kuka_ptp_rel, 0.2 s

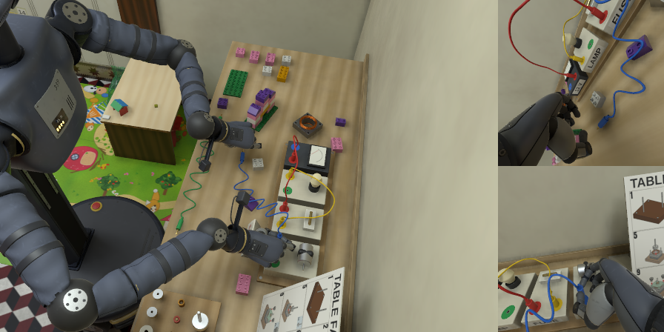R joints 68 41 -87 89 29 -39 114, 683 -141 85, 29 61 -73, 90 -43 0, 2, tips 17 34 106, 20 58 108, 7 45 62, -10 43 55, -22 42 50. L joints 53 28 -71 105 12 -107 52, 537 158 63, -3 51 -86, -100 -6 0, 15, tips 17 -26 106, 17 -68 107, 6 -43 74, -10 -40 66, -21 -39 60. Torso joints 682. Base. Camera 644 -663 1104, -6 58 -81, 99 15 4

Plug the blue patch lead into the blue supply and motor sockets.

R: GRIP(0.0)
L: PTP_REL {A1 0.59, A2 -2.97, A3 -0.05, A4 -4.54, A5 0.60, A6 -4.30, A7 5.04}
L: GRIP(15.5)
